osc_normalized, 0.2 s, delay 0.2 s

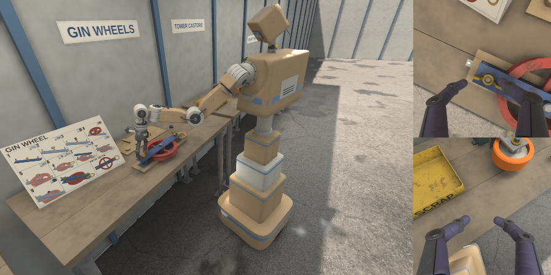R 458 -369 138, 51 -18 -84, -34 -94 0, 43, tips 0 -31 146, 0 29 146. L 285 743 84, 2 19 -98, 65 -75 -13, 56, tips 0 38 146, 0 -35 146. Base. Camera -591 1064 678, 64 -58 -51, -69 -72 -4

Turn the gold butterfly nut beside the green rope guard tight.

[0.000, 0.000, 0.000, 0.000, 0.000, 0.000, 0.31, 0.000, 0.000, 0.000, 0.000, 0.000, 0.000, 0.017, -0.012, -0.001, 0.004, 0.039, -0.210, 0.88, 0.000, -0.043, -0.011, 0.000, 0.044, -0.012, 0.000, 0.000, 0.000]
